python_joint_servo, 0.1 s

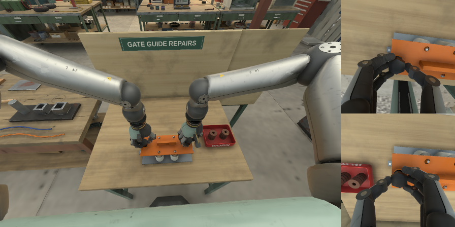R joints 102 29 -111 122 -72 1 82, 416 -115 968, 0 0 -100, -14 99 0, 31, tips 0 -23 145, 23 17 145, 0 26 147, -23 17 145. L joints 114 21 -126 122 -57 5 -83, 420 109 968, 1 2 -100, 4 -100 -2, 32, tips 0 23 144, 23 -16 145, 0 -27 147, -23 -15 145. Torso joints 801. Base. Camera 131 -5 1523, 64 -4 -77, -6 -100 0
right.servo_j([1.774, 0.511, -1.944, 2.122, -1.249, 0.013, 1.438])
right.gripper.move(0.031)
right.move_thumb(0.000, -0.023, 0.145)
right.move_index(0.023, 0.017, 0.145)
right.move_middle(0.000, 0.026, 0.147)
right.move_ring(-0.023, 0.017, 0.145)
left.servo_j([1.986, 0.375, -2.207, 2.129, -0.992, 0.086, -1.450])
left.gripper.move(0.032)
left.move_thumb(0.000, 0.023, 0.144)
left.move_index(0.023, -0.016, 0.145)
left.move_middle(0.000, -0.027, 0.147)
left.move_ring(-0.023, -0.015, 0.145)
torso.move(0.801)
base.move(0.000, 0.000, 0.000)

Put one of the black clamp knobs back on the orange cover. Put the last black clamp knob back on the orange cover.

right.servo_j([1.764, 0.513, -1.937, 2.112, -1.252, 0.011, 1.925])
right.gripper.move(0.017)
right.move_thumb(0.000, -0.016, 0.143)
right.move_middle(0.000, 0.013, 0.144)
right.move_ring(-0.023, 0.016, 0.145)
left.servo_j([2.024, 0.351, -2.263, 2.134, -0.921, 0.100, -1.945])
left.gripper.move(0.017)
left.move_thumb(0.000, 0.016, 0.142)
left.move_index(0.023, -0.015, 0.145)
left.move_middle(0.000, -0.012, 0.144)
left.move_ring(-0.023, -0.014, 0.145)
